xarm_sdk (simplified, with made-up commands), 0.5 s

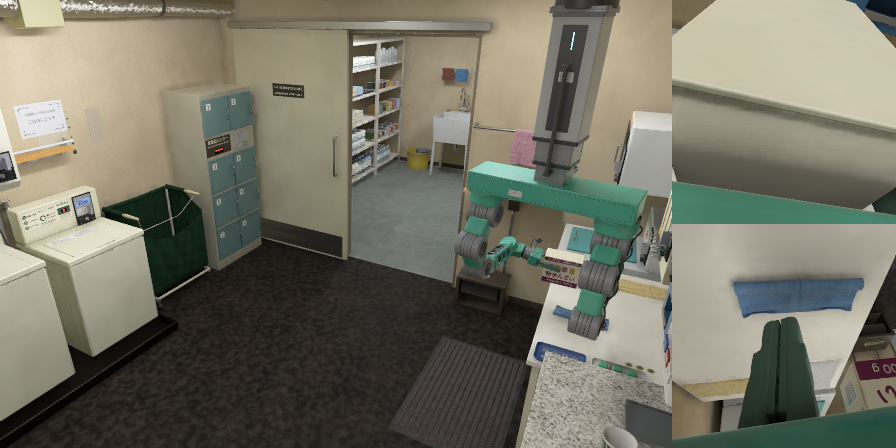R 274 -202 201, 35 12 -93, -33 94 -1, 0. L 404 -3 259, 17 -97 -18, -99 -17 0, 92. Base. Camera -1807 -445 1359, 70 58 -40, 64 -77 0
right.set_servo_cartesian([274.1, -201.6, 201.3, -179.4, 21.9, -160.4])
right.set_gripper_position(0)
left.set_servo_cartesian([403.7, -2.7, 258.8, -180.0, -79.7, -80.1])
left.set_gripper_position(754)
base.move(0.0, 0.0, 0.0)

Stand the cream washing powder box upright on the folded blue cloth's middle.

right.set_servo_cartesian([300.1, -196.9, 160.5, -176.1, 23.9, -164.0])
left.set_servo_cartesian([413.3, -84.2, 189.9, -179.0, -80.0, -84.8])
left.set_gripper_position(718)
base.move(-0.1, 0.2, 0.0)
